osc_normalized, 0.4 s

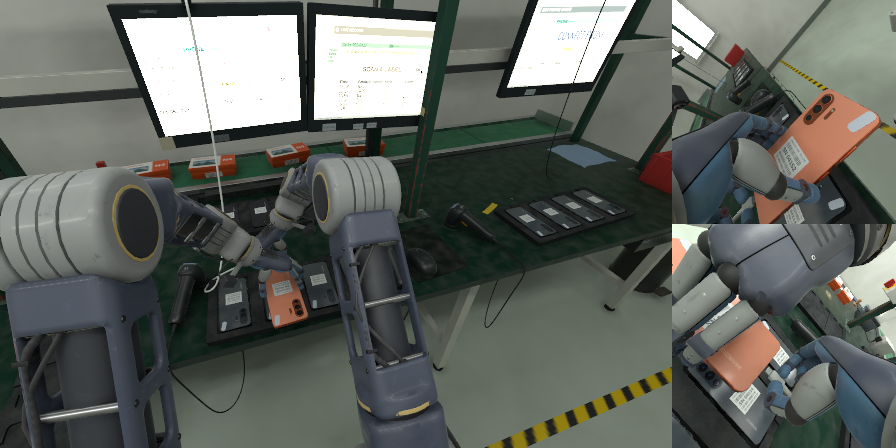R 720 -41 884, -6 -8 -100, -10 99 -7, 3, tips 16 27 91, 15 46 92, 5 38 53, -9 36 47. L 625 -47 897, -7 -2 -100, -3 100 -2, 71, tips 13 1 105, 18 -82 106, 3 -82 105, -10 -83 102. Camera 145 -26 1445, 75 -24 -61, -30 -95 0

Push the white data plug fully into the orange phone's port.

[-0.021, -0.006, 0.010, 0.000, 0.000, 0.000, 1.00, 0.000, 0.000, 0.000, 0.000, 0.000, 0.000, 0.000, 0.000, 0.000, 0.000, 0.000, 0.000, 0.000, 0.000, 0.000, 0.000, 0.000, 0.000, -0.38, 0.000, 0.000, 0.000, 0.000, 0.000, 0.000, 0.000, 0.000, 0.000, 0.000, 0.000, 0.000]
